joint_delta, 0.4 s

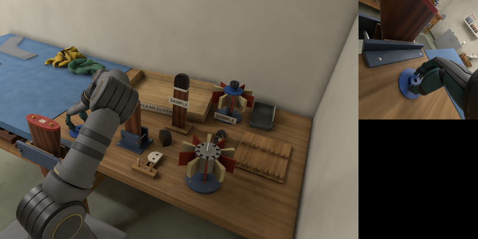R joints 13 46 53 88 2 57 -87, 416 279 17, 0 0 -100, -43 90 0, 25, tips 13 20 105, 18 58 105, 3 57 106. Torso joints 441. Base. Camera -150 -354 636, 75 32 -58, 44 -90 6

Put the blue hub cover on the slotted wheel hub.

R502487507493506516507483t501511498i499496499m500497499 B500500500
